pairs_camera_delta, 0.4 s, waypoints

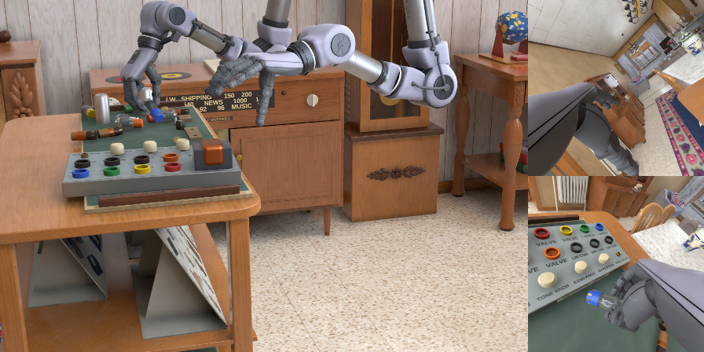R -290 -180 1982, 24 90 35, -77 40 -49, 22, tips 15 27 124, 22 64 125, 5 63 125, -12 42 56, -28 40 51. L -50 -132 1460, -48 87 -5, 74 44 50, 96, tips 15 12 123, 26 -105 124, 5 -106 125, -16 -106 122, -40 -102 103. Base. Camera 573, -2 -95 -31

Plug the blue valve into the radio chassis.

R: position x=-23 y=+15 z=-58 rotation rx=-5.5 ry=-29.6 rz=-3.5 grip=-15 thumb thumb_x=+5 thumb_y=+39 thumb_z=-18 index index_x=-2 index_y=-20 index_z=-8 middle middle_x=+0 middle_y=-20 middle_z=-10 ring ring_x=+0 ring_y=+0 ring_z=+1 little little_x=+0 little_y=+0 little_z=+0 | L: position x=+0 y=+0 z=+0 rotation rx=+0.1 ry=+0.1 rz=+0.0 | base forward=+0 left=+0 turn_left=+0.0
